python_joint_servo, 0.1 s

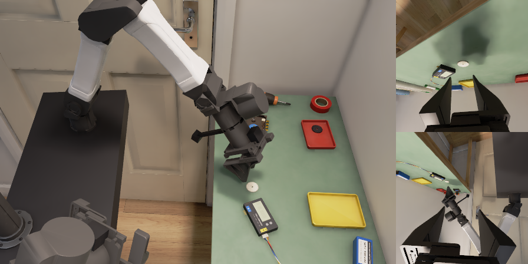R joints 40 -51 147 26 74 -10, 222 -113 993, 44 73 -52, -86 52 0, 75. L joints 17 25 115 3 77 -8, 480 136 836, 51 -39 -77, 52 85 -9, 48. Camera 326 -362 1556, 4 66 -75, 100 -6 1
right.servo_j([0.691, -0.883, 2.567, 0.461, 1.283, -0.179])
right.gripper.move(0.075)
left.servo_j([0.302, 0.430, 2.001, 0.046, 1.348, -0.138])
left.gripper.move(0.048)

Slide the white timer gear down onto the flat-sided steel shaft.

left.servo_j([0.305, 0.438, 1.998, 0.042, 1.347, -0.152])
